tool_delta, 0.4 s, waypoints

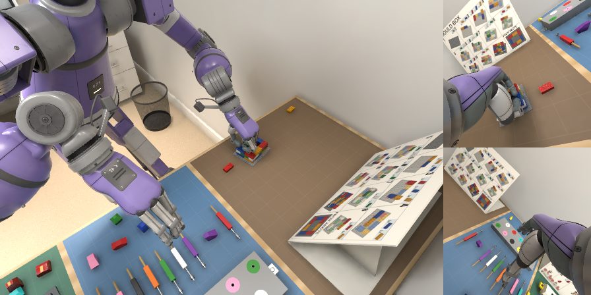R -140 429 232, 0 100 0, 85 0 -52, 96, tips 15 -12 123, 21 106 124, 4 106 125, -13 107 122. L 43 627 550, 1 100 -1, -75 1 66, 0, tips 18 -36 104, 19 -58 105, 7 -43 71, -10 -41 63. Base. Camera 655, -3 75 67, 100 4 0

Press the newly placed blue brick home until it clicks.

R500501501500500500500 L499504518498500500499t500498501i500500502m500500498r500500498 B500500500
